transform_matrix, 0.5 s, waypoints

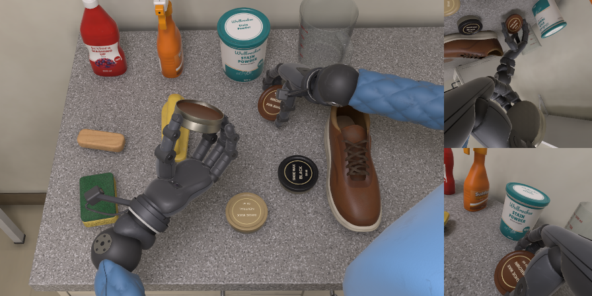R 517 -380 45, 21 23 -95, 80 -60 4, 70, tips 17 3 124, 28 91 124, 6 86 125, -14 43 56. L 457 -126 289, 17 -58 79, 18 81 55, 62, tips 18 -6 124, 27 -86 125, 6 -85 125, -16 -80 121. Camera 95 163 932, 40 -37 -84, -70 -71 -2
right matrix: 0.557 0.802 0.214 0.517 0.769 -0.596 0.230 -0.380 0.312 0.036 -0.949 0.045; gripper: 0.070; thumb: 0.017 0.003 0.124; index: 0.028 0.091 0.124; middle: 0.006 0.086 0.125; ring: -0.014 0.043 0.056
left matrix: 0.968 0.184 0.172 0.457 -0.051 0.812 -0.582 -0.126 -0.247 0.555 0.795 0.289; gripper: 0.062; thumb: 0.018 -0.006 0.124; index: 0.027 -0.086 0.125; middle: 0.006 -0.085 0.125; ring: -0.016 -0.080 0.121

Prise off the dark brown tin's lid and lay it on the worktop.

right matrix: 0.562 0.798 0.218 0.518 0.768 -0.602 0.218 -0.382 0.305 0.045 -0.951 0.019; gripper: 0.055; thumb: 0.018 0.012 0.125; index: 0.027 0.081 0.125; ring: -0.013 0.043 0.056
left matrix: 0.968 0.184 0.172 0.456 -0.051 0.812 -0.582 -0.126 -0.246 0.554 0.795 0.290; gripper: 0.048; thumb: 0.022 -0.052 0.114; index: 0.025 -0.057 0.120; middle: 0.006 -0.067 0.121
